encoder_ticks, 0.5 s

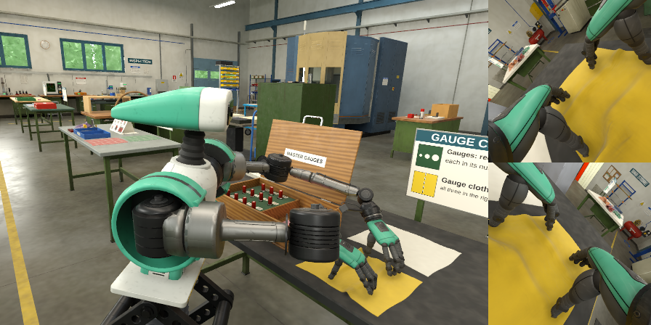R joints 100 2 -108 89 -127 88 -64, 509 76 16, 7 -2 -100, 92 -38 8, 96, tips 17 -13 123, 21 101 126, 4 101 125, -13 102 122, -28 101 104. L joints 89 43 -93 66 124 -52 -60, 622 185 17, 4 -8 -100, -39 92 -9, 96, tips 17 15 122, 21 -101 126, 4 -101 126, -13 -102 122, -28 -101 104. Torso joints 228. Base. Camera 257 -744 573, -9 96 -25, 99 10 3
3183,2074,818,3063,602,3047,1324,96,17,-13,123,21,101,126,4,101,125,-13,102,122,-28,101,104,3062,2540,991,2796,3454,1456,1369,96,17,15,122,21,-101,126,4,-101,126,-13,-102,122,-28,-101,104,228,0,0,2048

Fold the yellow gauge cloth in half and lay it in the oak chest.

3186,2097,809,3056,594,3026,1306,80,15,0,125,21,101,126,4,102,125,-13,102,122,-28,101,104,3055,2502,999,2756,3456,1456,1363,82,14,1,126,21,-101,126,4,-101,126,-13,-102,122,-28,-100,105,227,0,0,2048
